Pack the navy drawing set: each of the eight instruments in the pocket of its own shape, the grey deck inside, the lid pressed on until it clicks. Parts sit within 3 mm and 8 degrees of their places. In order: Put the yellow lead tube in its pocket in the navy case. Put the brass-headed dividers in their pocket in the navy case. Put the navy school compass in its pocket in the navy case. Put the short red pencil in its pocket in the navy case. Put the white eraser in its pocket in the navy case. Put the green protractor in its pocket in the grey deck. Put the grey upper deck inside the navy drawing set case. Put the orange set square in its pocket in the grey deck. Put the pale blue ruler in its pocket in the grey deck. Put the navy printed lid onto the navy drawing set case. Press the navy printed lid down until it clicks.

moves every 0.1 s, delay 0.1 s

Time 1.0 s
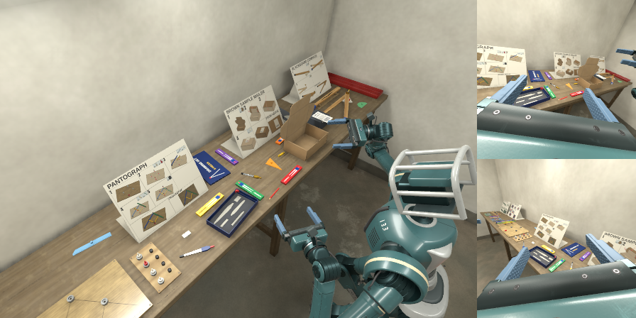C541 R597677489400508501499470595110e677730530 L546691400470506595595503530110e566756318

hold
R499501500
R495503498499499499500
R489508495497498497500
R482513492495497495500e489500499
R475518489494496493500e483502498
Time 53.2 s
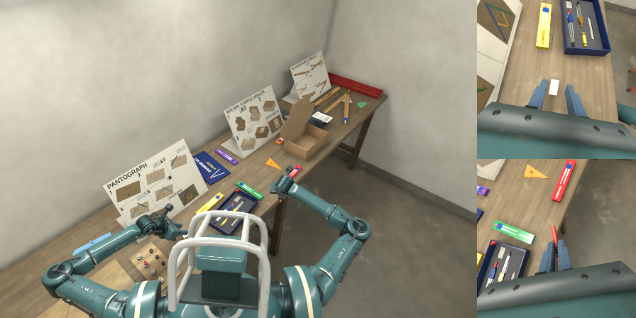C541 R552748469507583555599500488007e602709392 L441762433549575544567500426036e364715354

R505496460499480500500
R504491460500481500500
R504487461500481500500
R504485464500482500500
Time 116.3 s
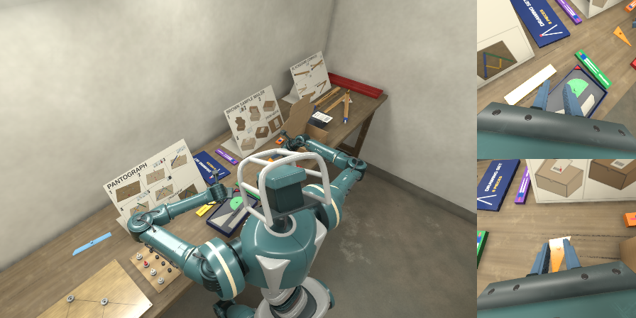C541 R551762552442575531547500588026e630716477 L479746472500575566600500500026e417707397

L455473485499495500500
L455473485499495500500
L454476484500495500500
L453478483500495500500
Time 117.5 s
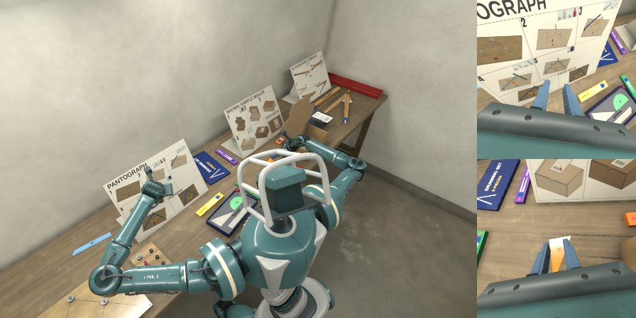C541 R551762552442575531547500588026e630716477 L417721450485575564597500524026e406701346

L448496482500494500500
L448498482500494500500
L448499482500495501500
L449499482500495501500
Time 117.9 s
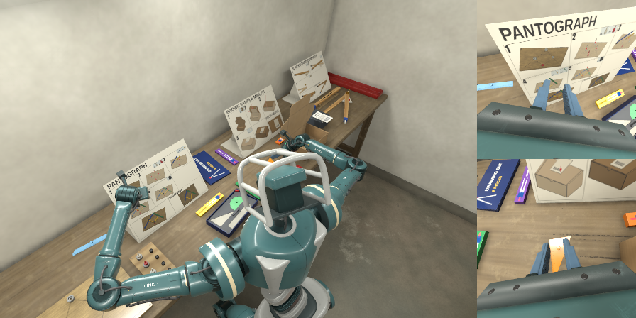C541 R551762552442575531547500588026e630716477 L394720442480575562595499532026e408703337

L448501482500494500500
L448503481500493500500
L448505481500493500500
L449507482500493501500e501497499
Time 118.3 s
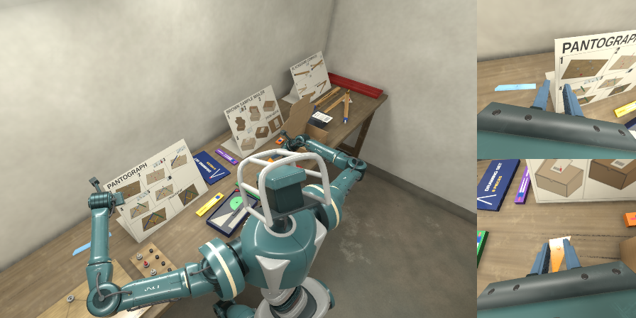C541 R551762552442575531547500588026e630716477 L372720434474576560592499540026e409704334

L450511482500493501500e500499500
L451516483500492500500
L455526484500493500500
L463533487500494501500
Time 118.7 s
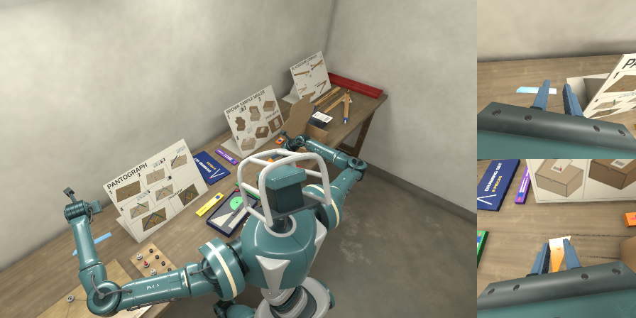C541 R551762551442575531547500588026e630716477 L350726426468576557587499549026e409704335

L477543491500494501500
L489551496500495500500
L496554498500495500500
L499550499500494500500
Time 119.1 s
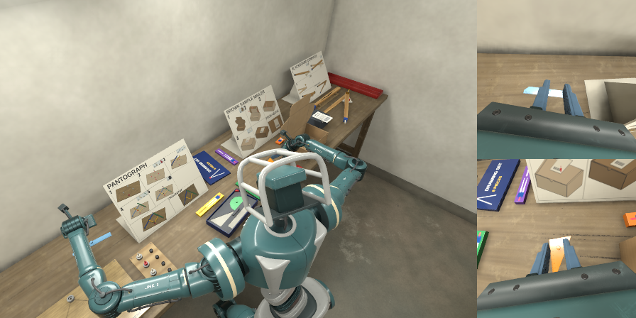C541 R551762552442575531547500588026e630716477 L341746423464576554583500556026e408708335

L501540500
L501529500
L500515500
L500505500
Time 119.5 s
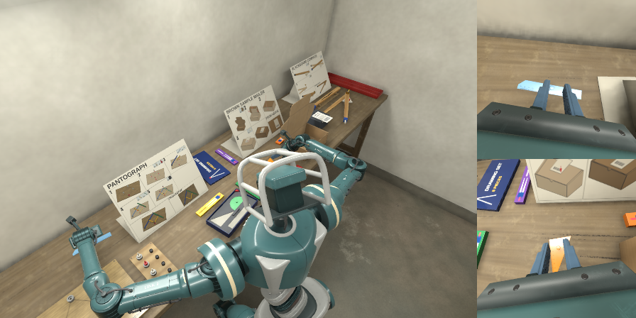C541 R551762552442575531547500588026e630716477 L341761423461576553581500559026e408712335

hold
hold
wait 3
R501506494500501500500
R503513487500502500500
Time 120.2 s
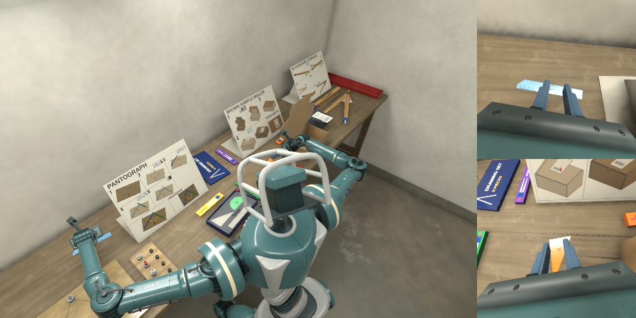C541 R551762551442575531548500588026e630716477 L341762423461576553581500559026e408712335

R504516486500502500500
R503515489500502500500
R502515493
R500514496
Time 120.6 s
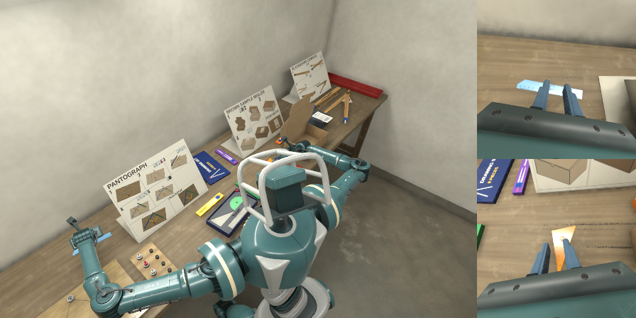C541 R552768546443575533550500587026e633715474 L341762423461576553581500559026e408712335

R500513499
R500510501
R500506500
hold
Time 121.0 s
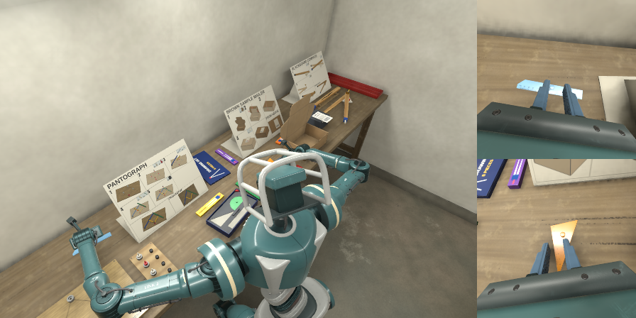C541 R552774545443575533550500587026e633716474 L341762423461576553581500559026e408712335

hold
R500500500
R500499500
R500490500
R500480502
R499472507
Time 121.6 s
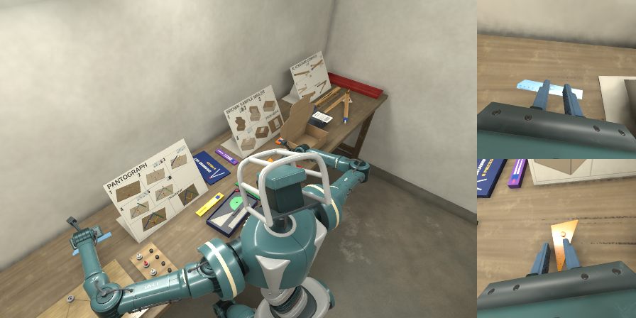C541 R552772545443575533550501587026e633715474 L341762423461576553581500559026e408712335

R498471512
R497483512500501500500
R498498508
hold
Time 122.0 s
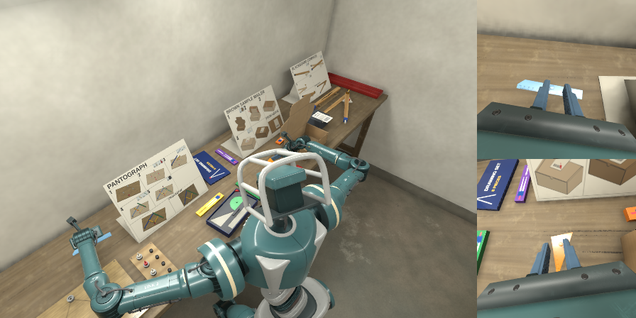C541 R552762549443575533551500586026e632715475 L341762423461576553581500559026e408712335

hold
hold
hold
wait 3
R497509502
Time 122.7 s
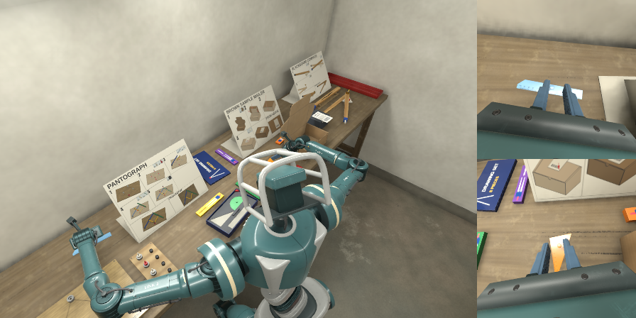C541 R551763550443575533551500586026e631715476 L341762423461576553581500559026e408712335

R494517505e493503506
R492521505
R494517504
R497516502
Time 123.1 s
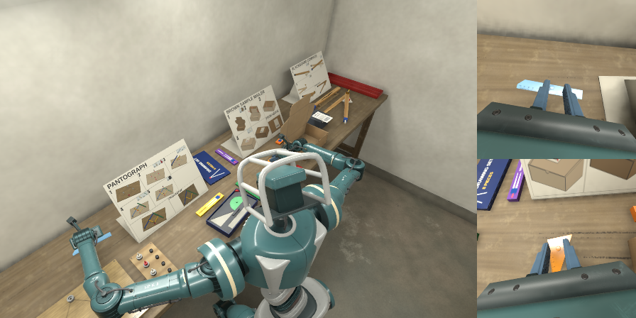C541 R549768552443575533551500586026e629717478 L341762423461576553581500559026e408712335

R499512501
R500507500
hold
hold
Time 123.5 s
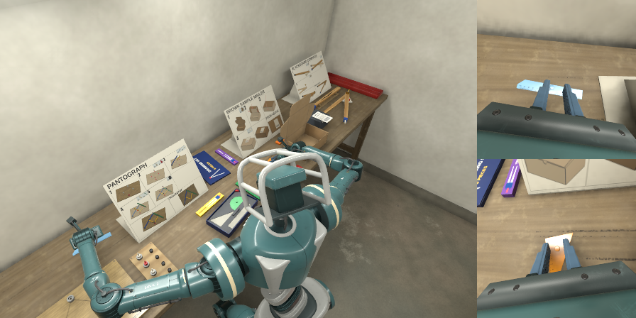C541 R549774552443575533551500586026e628718479 L341762423461576553581500559026e408712335

R500500500500500500481
hold
hold
hold
hold
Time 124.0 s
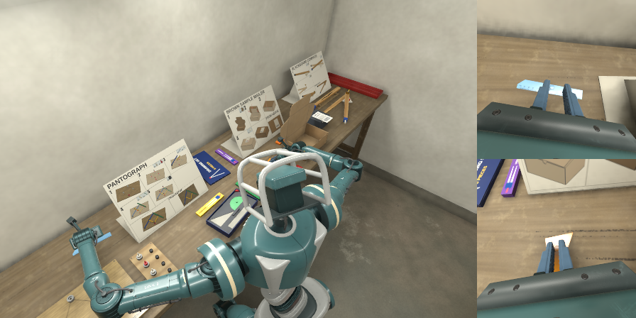C541 R549774552443575533551500586010e628718479 L341762423461576553581500559026e408712335

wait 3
R499486499 L500496500
R498471496 L500493500
R493462486 L500498500
R487462477 L500505500
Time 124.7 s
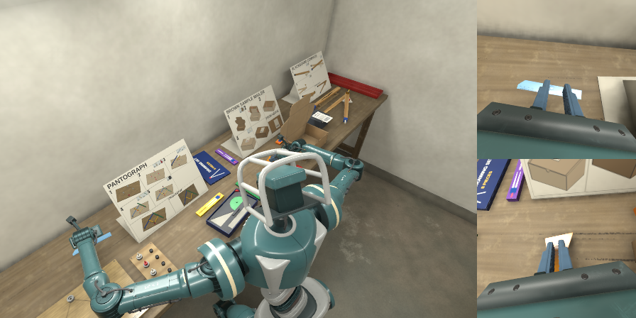C541 R548768552443575533551500586009e628717478 L341760423461576553581500559026e408712335

R486470477 L500506500
R489480482
R494489490
hold
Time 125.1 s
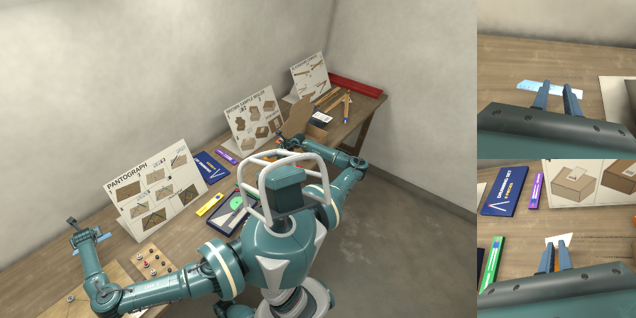C541 R543755543444575534551500586009e631713476 L341762423461576553581500559026e408712335

hold
hold
hold
L496508502500499500500
L493516503
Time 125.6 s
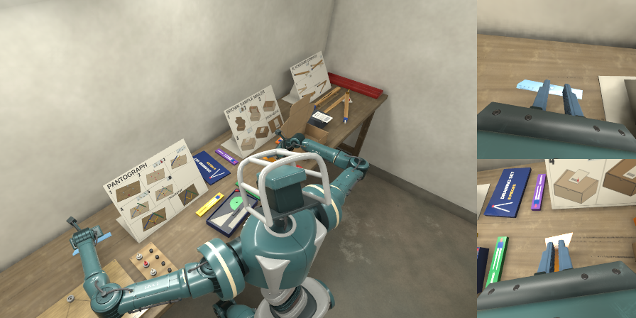C541 R542754542443575533551500586009e631713476 L341762423461576553581500559026e408712335

L493520504500499500500e498503510
L495517503e498503509
L497512502e500502504
L499511501
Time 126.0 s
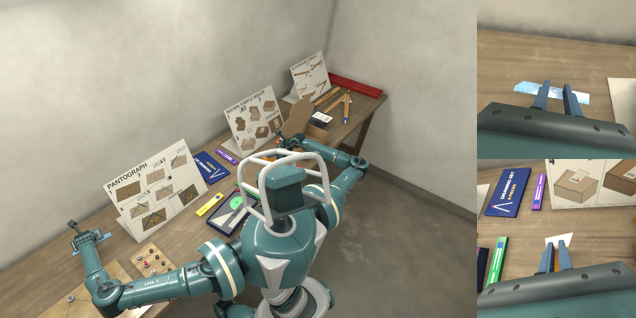C541 R542754542443575533551500586009e631713476 L338769424461576552580500560026e408714339

L499506500
hold
hold
hold
L500500500500499500481
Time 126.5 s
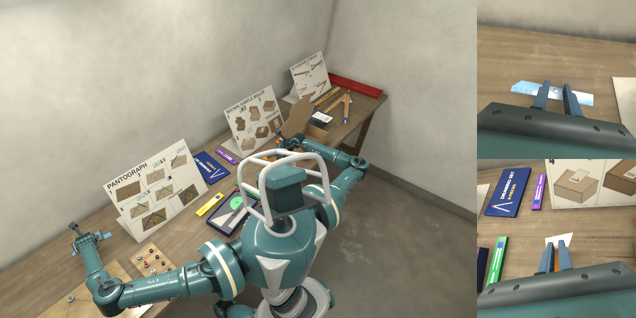C541 R542754542443575533551500586009e631713476 L338772425460576552580500560026e407714340

hold
hold
hold
hold
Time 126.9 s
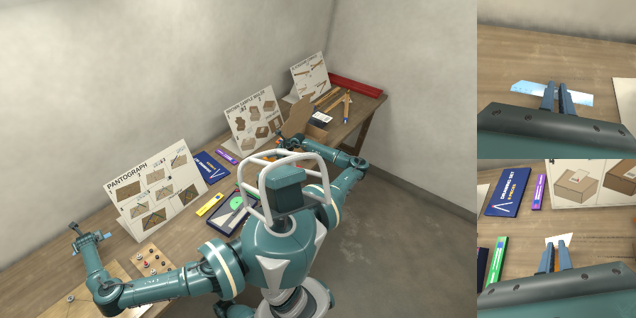C541 R542754542443575533551500586009e631713476 L338772425460576552579500561009e407714340

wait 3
R492499489500495499500 L502486499
R484497478500490499500 L506472498500501500500
R477495468501485500500 L517465492500502500500
R473494462500483501500 L530465486500504500500
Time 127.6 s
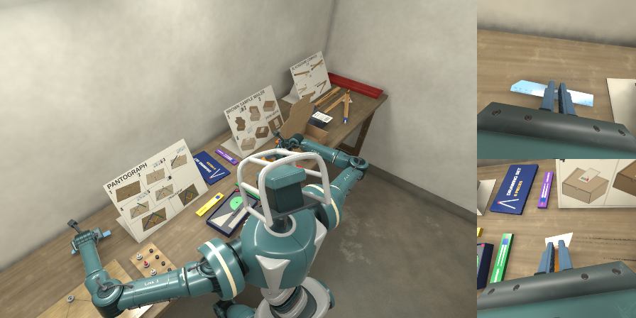C541 R539754537442576529545500589009e631713477 L339766424460575552579500561009e408713338

R471494458500481500500 L538466483500505500500
R470495457500481500500 L541468483500505500500
R470496458500481500500 L542469483500505499500
R471497458500481500500 L544470484500506499500
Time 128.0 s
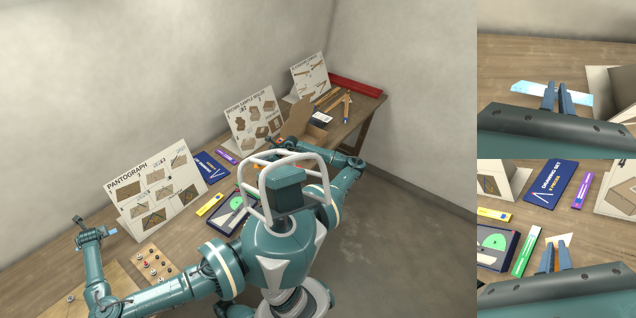C541 R527751520436576513519500598009e628715479 L354751418463575555583500556009e413708323

R472498459500481500500 L546473486500506499500
R473498461500482500500e482504512 L548477489500506500500
R474499461500482500500 L552483494500506500500
R473500460500481500500 L553488499500505499500
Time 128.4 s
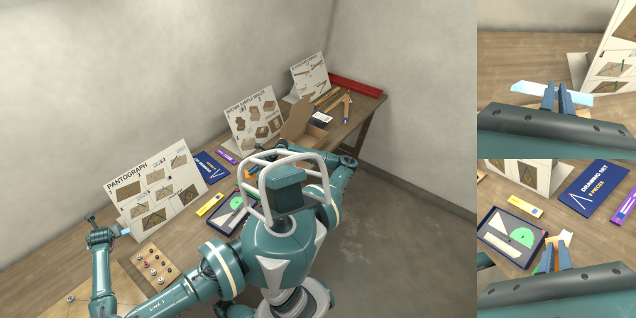C541 R515750503435576495492499600009e621717484 L373739411467575557587500549009e420706311

R473501460500481500500 L554491507500505499500
R474502460500481500500 L552491514500506499500
R475503460499481500500 L545485524500506499500
R475505461499481500500 L536478532500506499500
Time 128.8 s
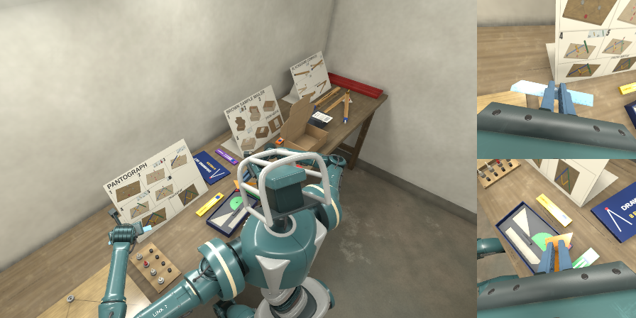C541 R503750486439576477464499593009e610721489 L396735413472575560591500542009e423706307

R473507460500482500500 L528473537499506500500
R473508458500482500500 L520471537499505500500
R474509459500482500500e458507506 L514475531500504500500e482493537
R475511460500481500500 L510482522501503500500
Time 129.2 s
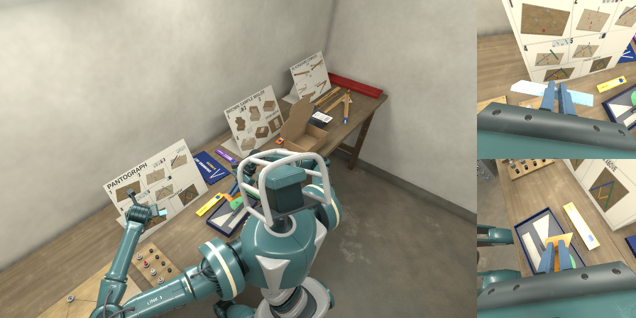C541 R492753468448576461440500580009e593725494 L409724428477576561594500535009e413706323

R477511463501481500500 L505490511
R480512468500483500500
R486514478500490500500
R492515488500496500500 L500500500
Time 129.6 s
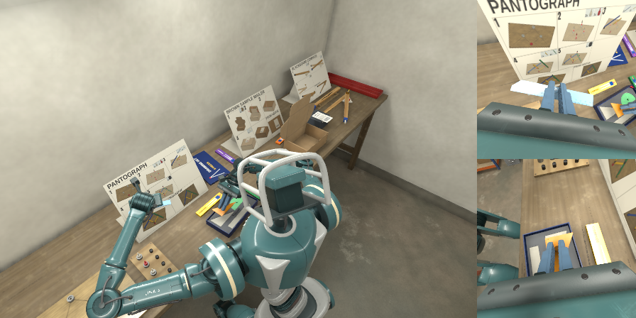C541 R482758453461576448420500560009e575729494 L411719434479575562595500533009e410703330

R497510495
hold
hold
R500500500
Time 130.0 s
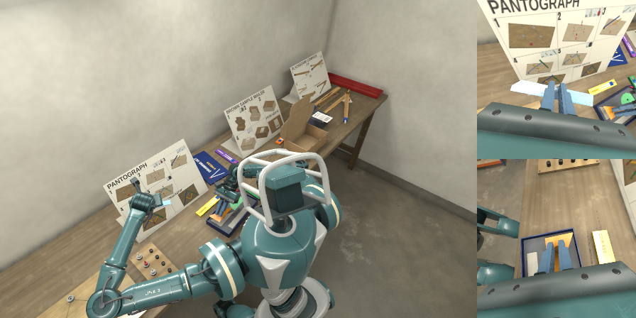C541 R480762449463576447418500557009e572731493 L411719434479575562595500532009e410703330

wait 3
R502506499
R504512497499501500500
R503514497
R501511499500501500500
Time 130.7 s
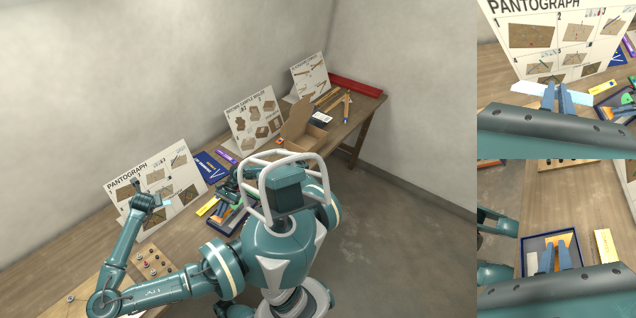C541 R480765449462576446418500558009e573732493 L411719434479575562595500532009e410703330

hold
R501502500
hold
hold
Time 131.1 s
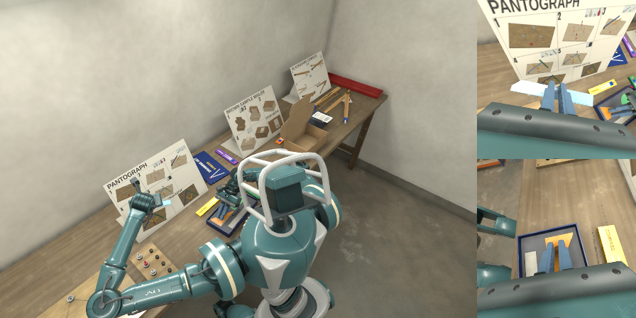C541 R481768448462575447419500559009e574734493 L411719434479575562595500532009e410703330

hold
R500502500
R501505500500500499500
hold
hold
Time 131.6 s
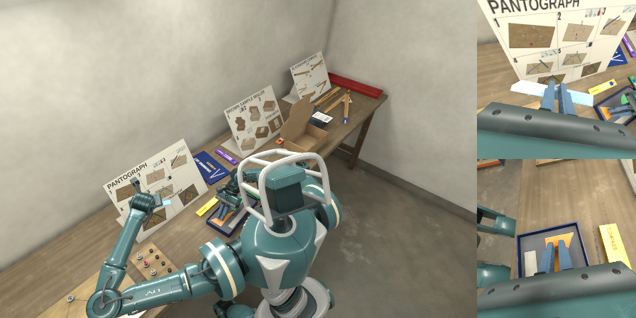C541 R481769448462576447419501559009e574734492 L411719434479575562595500532009e410703330

hold
hold
hold
R500501500500500500505
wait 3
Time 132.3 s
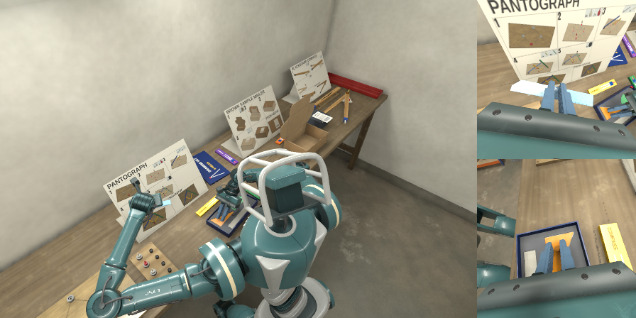C541 R481769448462576447419501559014e574734492 L411719434479575562595500532009e410703330

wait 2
R500486501 L507503502500505500500
R502473503500501500540 L515507505500511500500
R507470512501506502540 L521510507500515500500
R513475523502511503538 L525511508500517499500
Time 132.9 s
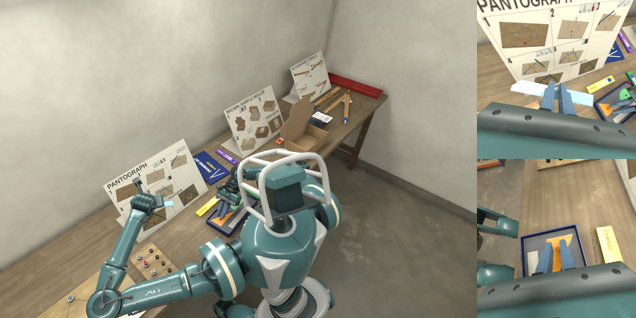C541 R481763449462576447419501559018e574732493 L414720435483575564597500525009e410704330

R519480533503515504500 L528512508500519499500
R522485537504517504500 L528512507500519500500
R523490539504518504500 L528512507500519500500
R523493539504518503500 L529511508500520500500
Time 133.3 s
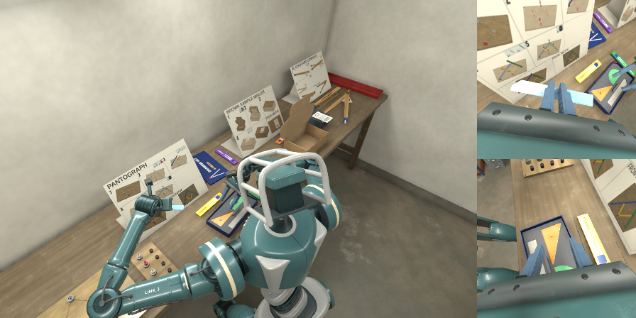C541 R489755461448576460433494574054e590727494 L426725438501575566600500498009e409705332

R523496539504517503500 L529511508500519500500
R524499540505518503500e539488489 L529509508500519499500
R524501540505518502500 L530508507500519499500
R524501539505518502500 L529506507501519500500
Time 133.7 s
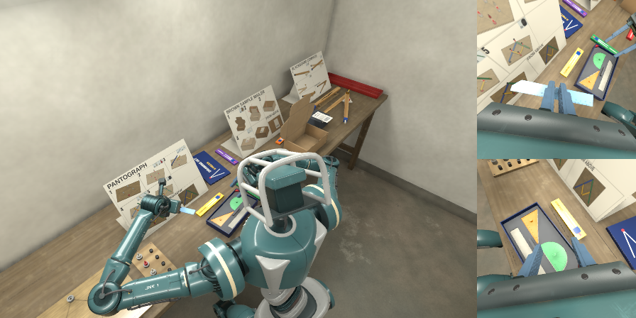C541 R499753478437575480456486589056e607722490 L438730442520575563595500470009e408706337

R525503540505518502500 L528505506500519500500
R527504542506518502500 L527504506500519499500e496500521
R526505540506517501500 L527502507500519499500
R522506534505516500500 L528502506500519500500
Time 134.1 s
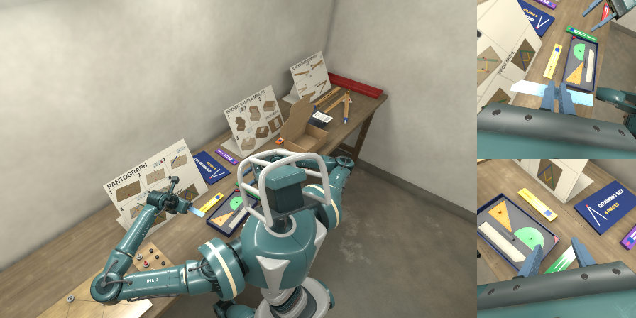C541 R510754496432573504481477596056e621718484 L451732444537575554583500444009e406707345

R515511524503511500500 L528501506500519500500
R509513514502505500500 L528501506500519500500
R504509506 L528502506500519500500
L528503505500519499500
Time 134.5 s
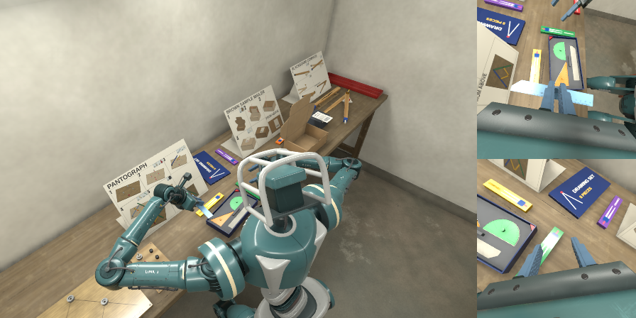C541 R517758506434573519497472596056e626717480 L463733447551575542564500423009e406708357

L527503505501519499500
L526505505501519500500
R500500500 L526507505500519500500
L525509505500519500500e508503532
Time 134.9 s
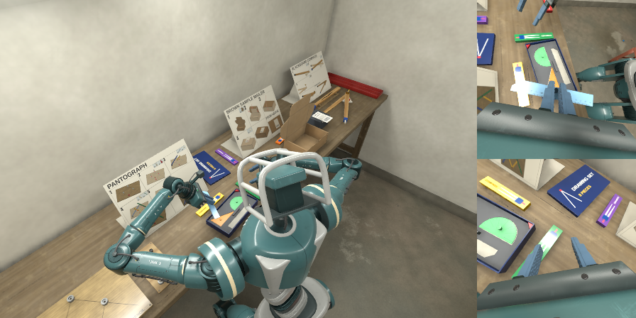C541 R517758507434573519497472596056e626717480 L475735449561575526539500408009e407711370

L523510504500519500500
L522512504500518500500
L522514504500518500500
L521515503500519500500
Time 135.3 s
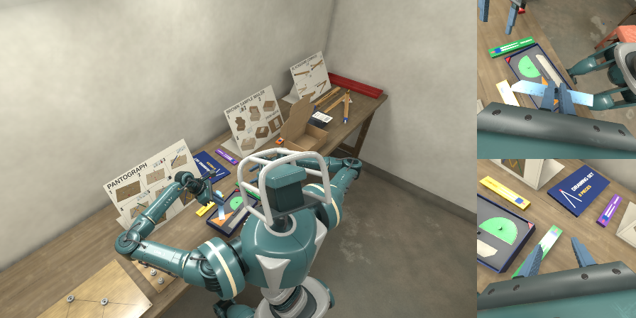C541 R517758507434573519497472596056e626717480 L485739451566575508512500401009e411713384

L520516503500519500500
L520518503500519500500
L519518503500519500500
L518519504500519500500
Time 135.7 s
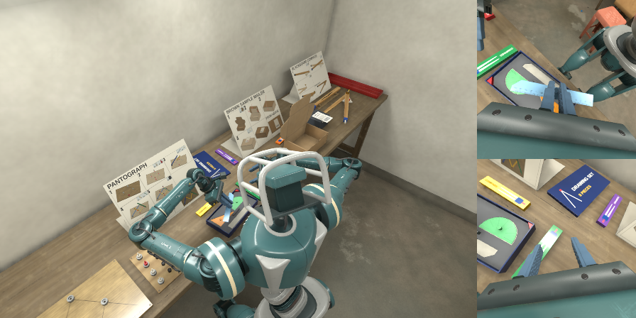C541 R517758507434573519497472596056e626717480 L494746453565575488483499401009e418717397

L518519504500519500500
L518519503500518500500
L516517502500518500500
L513516502500517499500
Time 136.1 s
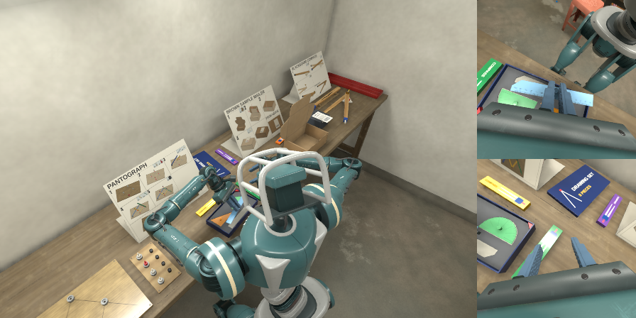C541 R517758507434573519497472596056e626717480 L502754454559575470456499410009e428721408

L510517502501511500500
L507519502501504500500
L503512501
L501504500500500500500
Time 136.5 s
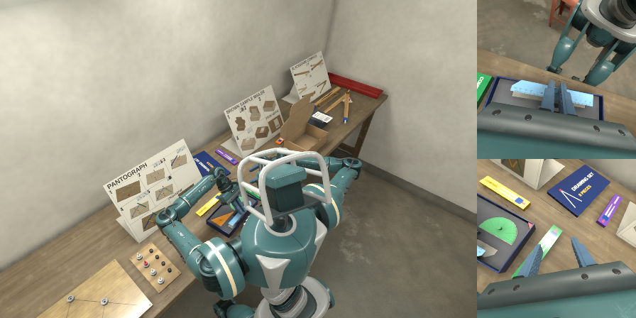C541 R517758507434573519497472596056e626717480 L507762455554575461441500419009e435725414

hold
hold
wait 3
L498505503500499500500
L496510505500497501500
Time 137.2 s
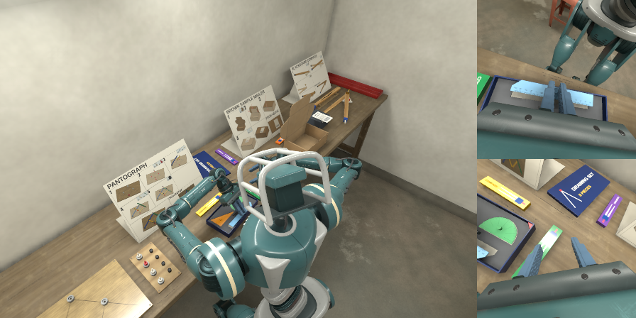C541 R517758507434573519497472596056e626717480 L507763455554575461441500419009e435725414

L497509503
hold
L500500500
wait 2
L500503500
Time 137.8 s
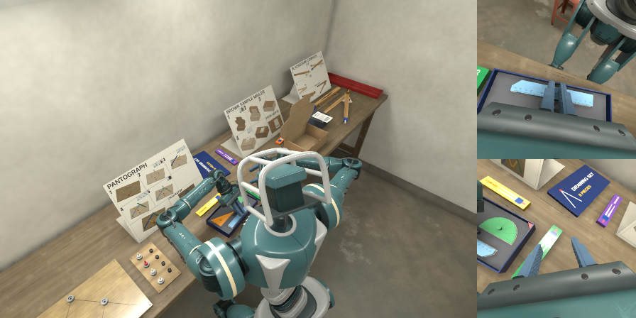C541 R517758507434573519497472596056e626717480 L506766456554575462444499417009e435726414

L500506500501500499500
hold
L500502499500500500500
hold
